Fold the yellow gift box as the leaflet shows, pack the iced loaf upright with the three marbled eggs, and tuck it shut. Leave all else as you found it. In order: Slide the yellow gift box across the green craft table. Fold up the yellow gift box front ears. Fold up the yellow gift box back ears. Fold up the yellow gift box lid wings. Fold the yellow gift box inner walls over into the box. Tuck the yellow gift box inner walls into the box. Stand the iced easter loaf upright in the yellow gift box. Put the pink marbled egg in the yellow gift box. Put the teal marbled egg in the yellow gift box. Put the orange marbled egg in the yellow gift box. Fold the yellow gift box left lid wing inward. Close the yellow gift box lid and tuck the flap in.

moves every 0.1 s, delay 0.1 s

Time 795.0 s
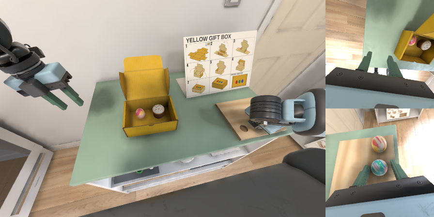C550 R609605316562574526539500408057e639539265 L427569309514599503597486519045e372529247 E488550

hold
R499499500500500500497
R500500500
R500500500500500500497
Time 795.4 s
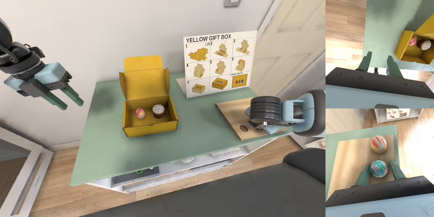C550 R609605316562574526539500408055e639539265 L427569309514599503597486519045e372529247 E488550

hold
R500500500500500500497
hold
R500500500500500500497
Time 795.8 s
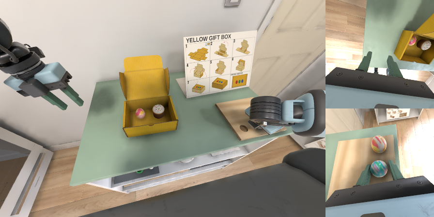C550 R609605316562574526539500408049e639539265 L427569309514599503597486519045e372529247 E488550

hold
R500500500500500500497
hold
R500500499500500500497
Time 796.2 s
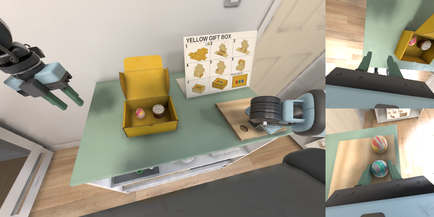C550 R609605316562574526539500408043e639539265 L427569309514599503597486519045e372529247 E488550

hold
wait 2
R499475499499500500500
R494452499498498501500
R475454500496493503500
